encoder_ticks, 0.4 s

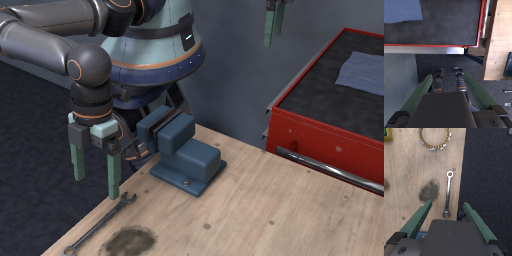R joints 58 108 -57 99 -90 90 -90, 273 -607 112, -1 -17 -99, -99 11 -1, 80. L joints 109 8 -84 82 -72 100 -103, 411 -13 206, 0 0 -100, 0 -100 0, 80. Torso joints 354. Camera 656 -945 597, -38 71 -60, 88 47 0
2712,3274,1397,3172,1020,3075,1025,80,3285,2142,1087,2986,1224,3188,874,80,354

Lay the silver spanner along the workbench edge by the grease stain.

2714,3268,1426,3168,1022,3108,1024,80,3285,2142,1087,2986,1224,3188,874,80,354
